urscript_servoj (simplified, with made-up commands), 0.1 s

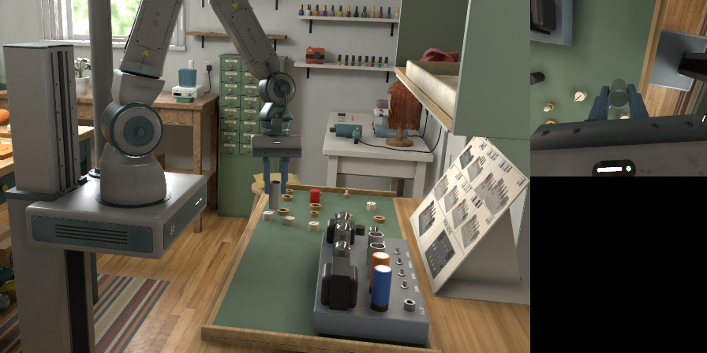R joints -38 11 -21 139 -11 31 102, 372 65 125, 5 -16 -99, -97 -25 -1, 26. Torso joints 568. Base. Camera 545 -1118 496, -16 95 -28, 98 17 4
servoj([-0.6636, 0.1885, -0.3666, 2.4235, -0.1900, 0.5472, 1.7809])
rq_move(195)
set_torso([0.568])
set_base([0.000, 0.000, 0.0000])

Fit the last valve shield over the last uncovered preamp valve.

servoj([-0.5353, 0.1938, -0.3568, 2.3138, -0.1769, 0.6010, 1.4616])
rq_move(217)
set_base([0.000, 0.000, -0.0004])
